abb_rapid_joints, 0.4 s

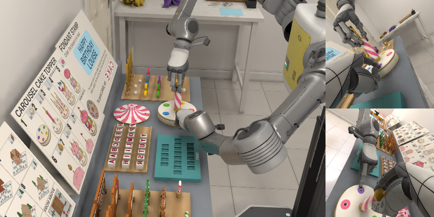R joints 108 57 -127 112 -47 11 145, 521 -70 1038, -1 0 -100, 35 94 0, 21, tips 15 31 135, 26 67 135, 7 69 135, -11 46 60. L joints 56 62 -95 118 -7 -5 67, 493 61 917, 11 -35 -93, -29 89 -37, 0, tips 27 -85 102, 31 -118 132, 5 -44 70, -10 -41 63. Torso joints 786. Base. Camera 560 1313 1768, 1 -86 -51, -100 -3 3
T_ROB_R: MoveAbsJ [108.2,56.8,-127.0,112.0,-47.5,11.2,145.0], vmax, fine, tool0;
T_ROB_R: g_MoveTo 20.7;
T_ROB_R: Set_thumb [15.3,31.0,134.8];
T_ROB_R: Set_index [25.9,67.0,135.2];
T_ROB_R: Set_middle [7.0,69.0,135.3];
T_ROB_R: Set_ring [-10.8,45.5,60.5];
T_ROB_L: MoveAbsJ [55.8,61.7,-94.8,117.8,-6.5,-4.8,67.2], vmax, fine, tool0;
T_ROB_L: g_MoveTo 0.0;
T_ROB_L: Set_thumb [27.2,-85.2,102.2];
T_ROB_L: Set_index [30.6,-118.2,131.6];
T_ROB_L: Set_middle [5.3,-43.6,70.3];
T_ROB_L: Set_ring [-10.5,-40.9,63.3];
Set_torso [785.7];
Set_base [0.0,0.0,0.0];

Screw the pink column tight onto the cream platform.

T_ROB_R: MoveAbsJ [113.9,54.1,-134.3,114.0,-47.6,4.0,152.7], vmax, fine, tool0;
T_ROB_R: g_MoveTo 6.2;
T_ROB_R: Set_thumb [16.5,42.8,131.4];
T_ROB_R: Set_index [24.7,61.4,133.5];
T_ROB_R: Set_middle [6.8,63.5,133.4];
T_ROB_R: Set_ring [-10.8,45.5,60.4];
T_ROB_L: MoveAbsJ [57.3,61.3,-96.6,117.9,-6.2,-5.9,67.4], vmax, fine, tool0;
T_ROB_L: Set_thumb [27.3,-85.0,102.5];
T_ROB_L: Set_index [30.9,-113.3,132.6];
T_ROB_L: Set_middle [5.5,-43.5,69.8];
T_ROB_L: Set_ring [-10.5,-41.0,63.3];
Set_base [0.0,-0.1,0.0];
